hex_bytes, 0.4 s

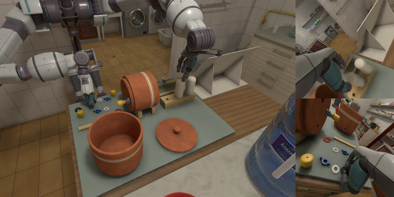R -313 643 721, 1 100 -1, 18 -1 -98, 15, tips 24 33 134, 26 82 135, 9 54 83. L 196 449 746, -17 99 0, -2 0 -100, 64, tips 21 -16 153, 30 -100 155, 6 -100 155. Base. Camera 656, 1 64 77, 100 -2 0

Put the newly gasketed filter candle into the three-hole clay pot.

800800800800800800FFF8008008008008008008008157DB82D83B8AC800800800771800800800800800800800800800800800800
